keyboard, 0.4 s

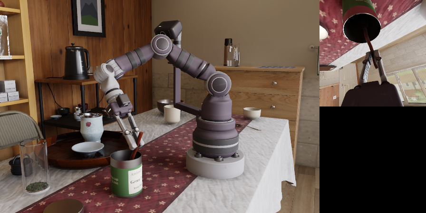R -58 200 628, 43 79 -44, 77 -7 63, 8. Camera 339, 0 19 98, 100 0 0

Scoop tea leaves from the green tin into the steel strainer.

> d2 f8 s3 i7 j6 x7
